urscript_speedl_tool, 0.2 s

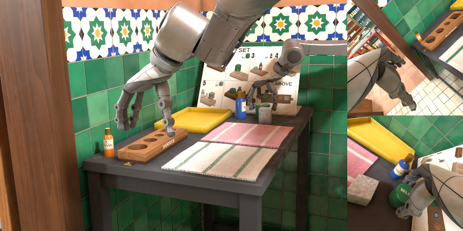R 335 321 1521, 0 100 0, -86 0 52, 71, tips 12 7 134, 26 94 136, 6 94 135, -11 43 71. L -58 209 828, 0 100 0, 79 0 -61, 104, tips 9 10 133, 25 -112 135, 6 -113 135, -11 -113 131. Base. Camera 1186, -1 22 98, 100 4 0

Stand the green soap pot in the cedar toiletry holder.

speedl(in_tool([0.002, 0.000, 0.004, 0.00, 0.00, 0.00]), a=5) # right
rq_move(101) # right
set_thumb([0.006, 0.024, 0.000]) # right
set_index([0.000, -0.023, 0.001]) # right
set_middle([0.000, -0.026, 0.000]) # right
set_ring([0.000, 0.000, 0.000]) # right
speedl(in_tool([-0.002, 0.001, -0.002, 0.00, 0.00, 0.00]), a=5) # left
rq_move(0) # left
set_thumb([0.000, 0.000, 0.000]) # left
set_index([0.000, 0.000, 0.000]) # left
set_middle([0.000, 0.000, 0.000]) # left
set_ring([0.000, 0.000, 0.000]) # left
set_base([0.000, 0.000, 0.00])
